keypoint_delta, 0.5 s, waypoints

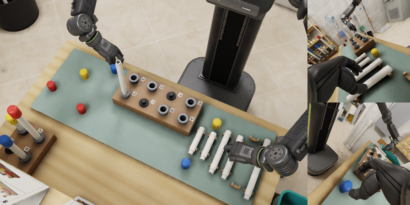R -188 1060 739, 0 100 0, 92 0 -39, 42, tips 13 12 104, 20 67 105, 5 67 105, -8 34 56, -18 33 50. L 252 1070 356, -3 99 13, 89 8 -45, 31, tips 13 -18 105, 20 -61 106, 5 -61 105, -8 -34 55, -18 -33 50. Base. Camera 1155, -2 89 46, 100 3 0

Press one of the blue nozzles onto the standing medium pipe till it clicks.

R500542500506501497495501501t500504500i500496500m500497500l500499500 L497542502491500503506501496t500494500i500505500m500504500r500500500l500500500 B500500500
